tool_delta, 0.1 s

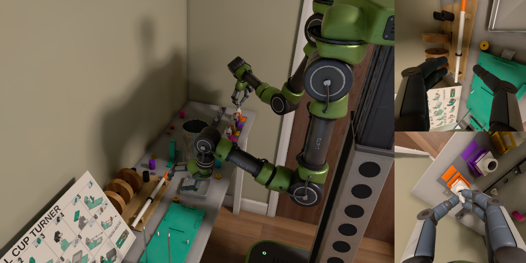R 243 849 1655, -12 99 -1, -84 -10 -54, 2, tips 0 -9 144, 12 11 146, -12 10 144. L -60 822 961, -68 70 22, 67 71 -21, 47, tips 0 33 145, 12 -31 147, -12 -31 147. Base. Camera 1751, 1 53 85, 100 -2 0

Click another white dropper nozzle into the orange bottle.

R504498520500503501498t500503500i500497500m500497502 L503499501500500500501t500500500i500499500m500499500 B500500500
